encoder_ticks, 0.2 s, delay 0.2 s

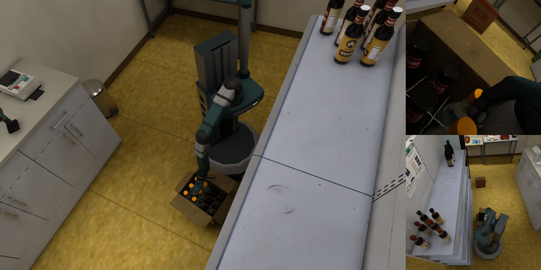R joints 69 110 68 -35 0, 239 -429 263, 0 0 -100, 36 -93 -1, 43, tips 15 18 125, 21 76 125, 4 76 125. Torso joints 493. Base. Camera 900 -599 2104, -49 21 -85, 53 84 -10
2836,3301,2826,1647,2046,43,15,18,125,21,76,125,4,76,125,493,0,0,2048

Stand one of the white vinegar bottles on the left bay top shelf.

2836,3321,2799,1650,2046,43,15,18,125,21,76,125,4,76,125,494,0,0,2048
